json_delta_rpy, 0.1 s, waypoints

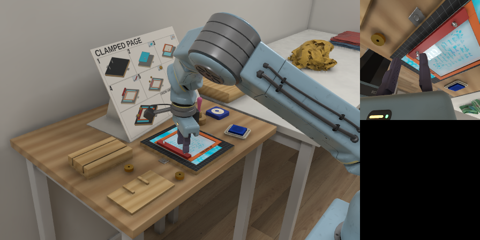R 586 2 865, 0 1 -100, 85 -52 0, 36. Camera 44 682 1383, 56 -69 -46, -76 -65 5

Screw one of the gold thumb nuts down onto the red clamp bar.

{"arm": {"position": {"x": -16.9, "y": 17.8, "z": 0.2}, "rotation": {"roll": -0.1, "pitch": -0.1, "yaw": 37.8}}}
